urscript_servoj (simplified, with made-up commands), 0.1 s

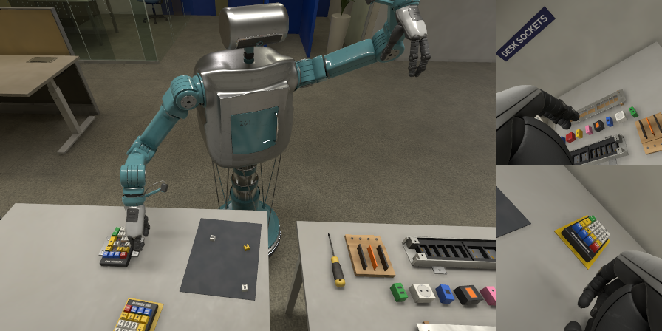R joints -7 40 26 119 33 -82 20, 393 -487 60, 0 -1 -100, 93 -36 0, 10, tips 18 29 106, 18 65 108, 7 43 74. L joints 134 55 -66 94 93 -115 40, 397 320 530, 0 0 -100, -100 0 0, 96, tips 15 12 123, 21 -106 124, 4 -106 125. Torso joints 353. Base. Camera 939 -332 819, -69 26 -68, 35 94 0
right: servoj([-0.1147, 0.7023, 0.4545, 2.0730, 0.5816, -1.4267, 0.3487])
right: rq_move(227)
right: set_thumb([0.018, 0.029, 0.106])
right: set_index([0.018, 0.065, 0.108])
right: set_middle([0.007, 0.043, 0.074])
left: servoj([2.3426, 0.9672, -1.1569, 1.6463, 1.6292, -2.0114, 0.6986])
left: rq_move(0)
left: set_thumb([0.015, 0.012, 0.123])
left: set_index([0.021, -0.106, 0.124])
left: set_middle([0.004, -0.106, 0.125])
set_torso([0.353])
set_base([0.000, 0.000, 0.0000])

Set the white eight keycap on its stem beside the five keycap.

right: servoj([0.0591, 0.6929, 0.2411, 2.0506, 0.4912, -1.4671, 0.4367])
right: rq_move(228)
set_base([0.000, 0.000, 0.0003])
